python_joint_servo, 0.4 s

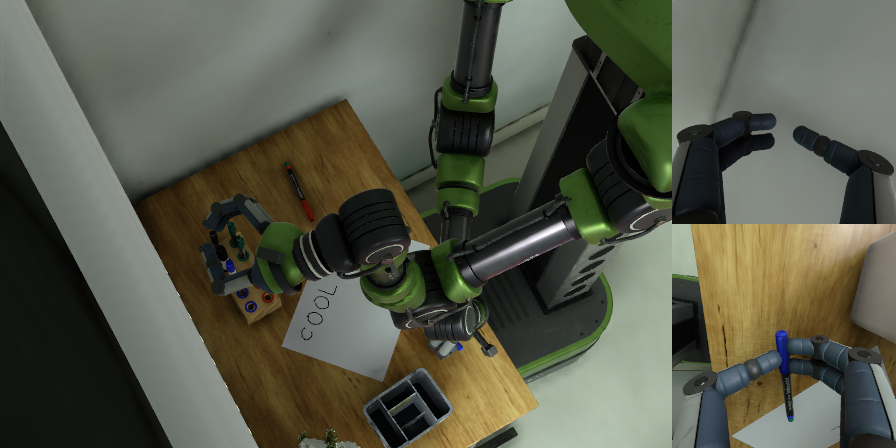R joints -60 18 68 22 -108 46, 292 200 32, 14 5 -99, 94 29 15, 5, tips 0 -11 128, 12 11 130, -12 11 130. L joints -7 50 124 -1 -107 -86, 660 71 708, 66 -70 -27, 64 71 -30, 17, tips 0 18 130, 12 -16 131, -12 -16 131. Torso joints 677. Base. Camera 680 572 1962, -14 -33 -93, -91 40 -1
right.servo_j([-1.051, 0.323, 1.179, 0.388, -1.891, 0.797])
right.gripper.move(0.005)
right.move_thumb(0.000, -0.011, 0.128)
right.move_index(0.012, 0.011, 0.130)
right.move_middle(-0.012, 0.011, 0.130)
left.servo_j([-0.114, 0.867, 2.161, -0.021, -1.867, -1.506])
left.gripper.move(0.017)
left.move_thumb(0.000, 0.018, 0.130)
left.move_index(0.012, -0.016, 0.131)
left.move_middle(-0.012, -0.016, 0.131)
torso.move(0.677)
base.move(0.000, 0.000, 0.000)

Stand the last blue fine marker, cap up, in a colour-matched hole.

right.servo_j([-1.065, 0.211, 1.348, -0.061, -1.941, 0.198])
right.gripper.move(0.000)
right.move_thumb(0.000, -0.006, 0.125)
right.move_index(0.012, 0.006, 0.128)
right.move_middle(-0.012, 0.007, 0.128)
left.servo_j([-0.114, 0.867, 2.160, -0.022, -1.867, -1.506])
